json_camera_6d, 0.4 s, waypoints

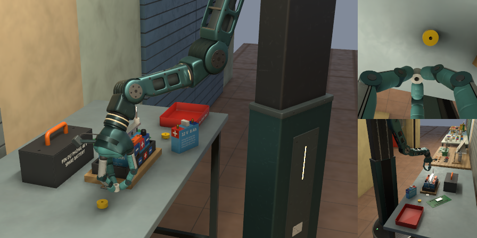R -163 169 1230, 0 94 35, 54 -30 79, 13, tips 0 -15 152, 12 7 151, -14 8 151. Base. Camera 1450, 0 -94 -35
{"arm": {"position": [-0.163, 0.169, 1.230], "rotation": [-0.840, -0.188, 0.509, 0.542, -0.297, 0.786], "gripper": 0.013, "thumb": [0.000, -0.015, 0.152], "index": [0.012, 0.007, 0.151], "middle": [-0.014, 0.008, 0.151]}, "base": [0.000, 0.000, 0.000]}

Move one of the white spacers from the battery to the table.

{"arm": {"position": [-0.155, 0.239, 1.211], "rotation": [-0.879, -0.164, 0.448, 0.477, -0.302, 0.826], "gripper": 0.000, "thumb": [0.000, -0.011, 0.150], "index": [0.006, 0.004, 0.148], "middle": [-0.008, 0.005, 0.148]}, "base": [0.000, 0.000, 0.000]}
